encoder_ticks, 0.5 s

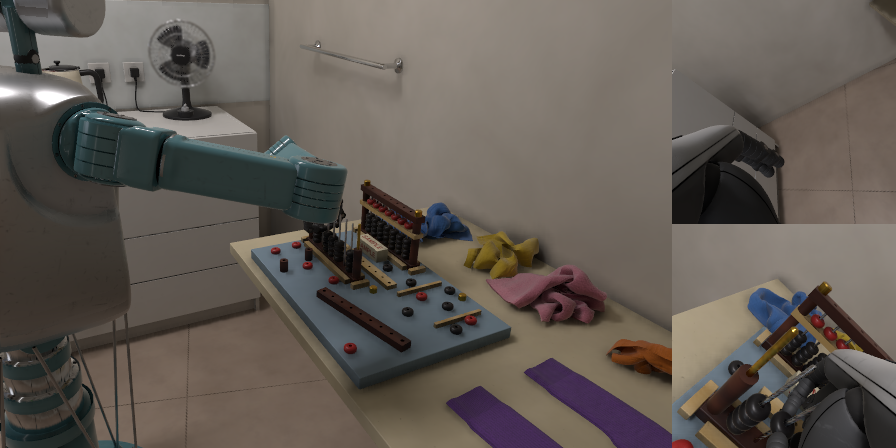R joints 83 55 -87 112 40 -80 87, 542 -281 876, 0 0 -100, 91 -41 0, 9, tips 18 30 106, 18 64 107, 7 44 63. L joints -24 45 20 144 39 -80 26, 318 345 825, -14 -1 -99, -99 0 14, 96, tips 15 12 123, 21 -106 124, 4 -106 125. Torso joints 259. Base. Camera -330 -959 1385, 74 54 -40, 61 -79 4
2996,2675,1064,3328,2508,1133,3036,9,18,30,106,18,64,107,7,44,63,1771,2561,2280,3682,2487,1136,2340,96,15,12,123,21,-106,124,4,-106,125,259,0,0,2048

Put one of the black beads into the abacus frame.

2999,2675,1066,3330,2511,1130,3034,13,17,26,108,18,66,107,7,44,63,1771,2561,2280,3682,2487,1136,2340,96,15,12,123,21,-106,124,4,-106,125,259,0,0,2048
